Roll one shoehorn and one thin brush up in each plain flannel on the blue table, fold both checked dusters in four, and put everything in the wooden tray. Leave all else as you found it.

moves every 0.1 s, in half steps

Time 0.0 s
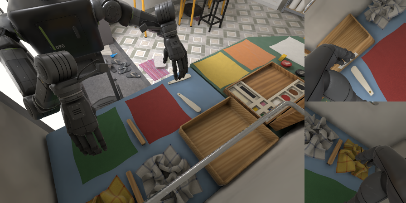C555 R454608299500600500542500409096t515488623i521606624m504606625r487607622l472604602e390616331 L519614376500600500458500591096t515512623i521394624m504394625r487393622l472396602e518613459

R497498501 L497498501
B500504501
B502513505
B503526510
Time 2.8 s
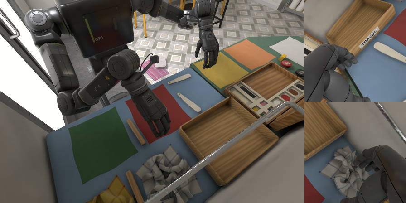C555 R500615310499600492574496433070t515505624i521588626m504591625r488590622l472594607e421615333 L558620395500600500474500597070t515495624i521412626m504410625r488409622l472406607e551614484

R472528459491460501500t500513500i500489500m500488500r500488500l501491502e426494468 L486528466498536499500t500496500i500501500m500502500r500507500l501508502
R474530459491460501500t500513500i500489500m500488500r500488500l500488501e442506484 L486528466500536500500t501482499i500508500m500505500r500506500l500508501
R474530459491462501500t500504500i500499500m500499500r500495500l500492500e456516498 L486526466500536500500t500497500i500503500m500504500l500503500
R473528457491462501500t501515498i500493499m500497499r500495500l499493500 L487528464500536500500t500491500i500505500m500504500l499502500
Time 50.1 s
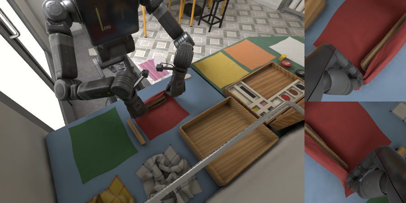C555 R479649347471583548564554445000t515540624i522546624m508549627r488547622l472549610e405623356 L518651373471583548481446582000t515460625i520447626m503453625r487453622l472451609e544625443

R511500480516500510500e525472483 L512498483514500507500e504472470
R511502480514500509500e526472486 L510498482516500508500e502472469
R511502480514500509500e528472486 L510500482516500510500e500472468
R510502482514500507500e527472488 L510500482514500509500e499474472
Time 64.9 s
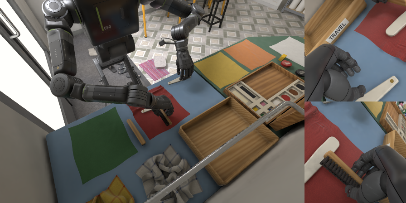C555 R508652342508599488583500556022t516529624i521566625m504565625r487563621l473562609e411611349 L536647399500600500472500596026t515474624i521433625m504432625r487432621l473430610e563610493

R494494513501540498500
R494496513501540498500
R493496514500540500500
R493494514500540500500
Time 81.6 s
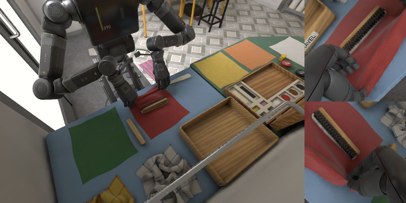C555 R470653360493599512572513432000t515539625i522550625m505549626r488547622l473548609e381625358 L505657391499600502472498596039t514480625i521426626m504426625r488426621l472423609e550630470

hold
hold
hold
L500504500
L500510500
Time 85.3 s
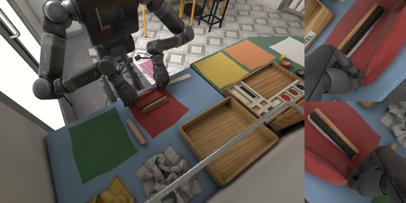C555 R470653360493599512572513432000t515539625i522550625m505549626r488547622l473548609e381625358 L505661389500600501472499596000t515461626i522448626m504450626r488453622l473451610e549631471

L502490501502500501500t501481493i498511496m500505497
L502482501503500503500t501480493
L503478499505500504500i498512496
L506476496507500504500
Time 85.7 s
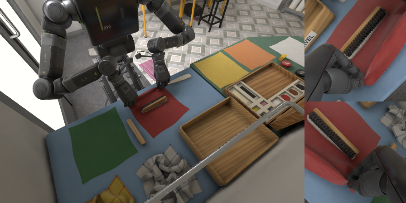C555 R470653360493599512572513432000t515539625i522550625m505549626r488547622l473548609e381625358 L506658389498600503472497596000t515460626i522448626m504450626r488453622l473451610e550630470

L507476492509500505500
L508480490509500505500
L508482490509500505500
L508486490507500504500
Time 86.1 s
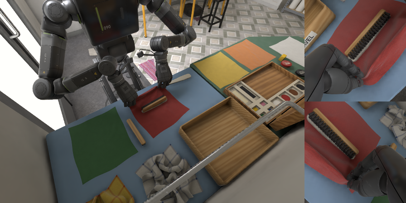C555 R470653360493599512572513432000t515539625i522550625m505549626r488547622l473548609e381625358 L507654387494599509472490595000t515460626i523448626m504450626r488453622l473451610e551628465

L506490494506500502500
L503494497504500501500
hold
hold
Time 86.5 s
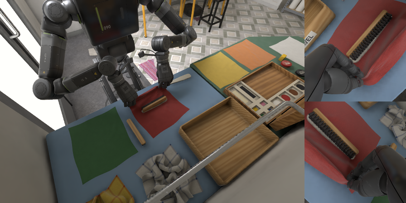C555 R470653360493599512572513432000t515539625i522550625m505549626r488547622l473548609e381625358 L508653386493599512472486595000t515460626i523448626m504450626r488453622l473451610e551628463

hold
R504494495505500504500 L504494495503500503500
R508488490510500508500 L510488491511500506500
R512484483516500510500 L514484484516500510500e507482468
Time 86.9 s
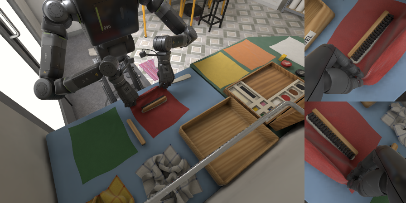C555 R471652359489598517571519433000t515540625i522550625m505549626r488547622l473548609e383624357 L509652385490598517473481594000t515460626i523448626m504450626r488453622l473451610e551627462

R516484478520500511500 L517484481520500511500
R517484476523500512500 L519484477521500512500
R517486476523500514500 L519486477523500514500
R517488474521500513500 L517488474521500513500
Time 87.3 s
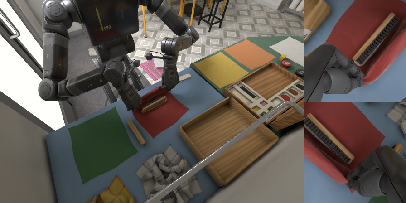C555 R474649354480593532569537437000t515540625i522550625m505549626r488547622l473548609e391621354 L513649381480593532475464590000t515460626i523448626m504450626r488453622l473451610e552623454

R517490474521500513500 L519490475521500512500
R517492474521500512500 L517492474521500512500
R517496476521500512500t503526490 L517494474523500514500
R514500477521500512500 L517498476523500514500e497474461
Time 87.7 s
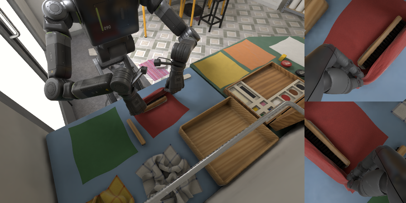C555 R477648350473585544565550443000t515540625i522550626m505549626r488547622l473548609e400618352 L516648376473586544479450584000t515460626i523448626m504450626r488453622l473451610e550620445

R514502477521500513500 L514502477521500513500e502466463
R513506479521500513500 L513506479521500512500e498470463
R513508481521500513500 L513508479521500512500
R510510482521500512500e541474493 L513510481521500512500e486478461
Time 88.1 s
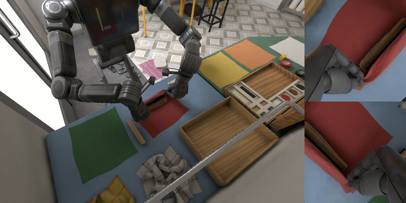C555 R481649346464573559559567454000t515540625i522550626m505550626r488547622l473548609e409615351 L519649371464573559486434573000t515460626i523448626m504450626r488453622l473451610e549614437

R510510482521500512500e539466490 L510510482521500513500e490472463
R508508484520502511500e538472494 L509508486520500511500
R506510487518502510500 L508510490518500510500
R504508493512500508500 L504508493514500507500
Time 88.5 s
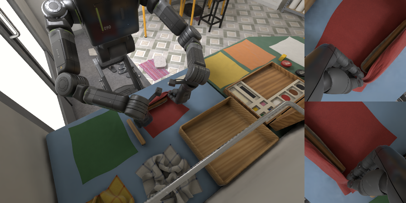C555 R482651343459562568553576463000t515541625i522550626m505550626r488547622l473548609e417610350 L521651369459562567491424564000t515460626i523448626m504450626r488453622l473451610e546610430

R501506496508500507500 L504504495509500505500
hold
R499498502 L499500502502500501500
L497498501
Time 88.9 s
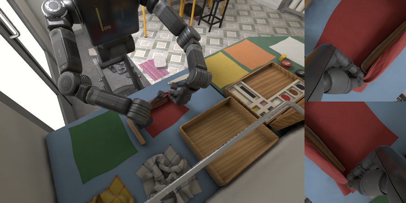C555 R482652342458558570551579466000t515541625i522550626m505550626r488547622l473548609e420609351 L522651368458557570493421561000t515460626i523448626m504450626r488453622l473451610e545609428

hold
hold
L499498502
hold
R500496500
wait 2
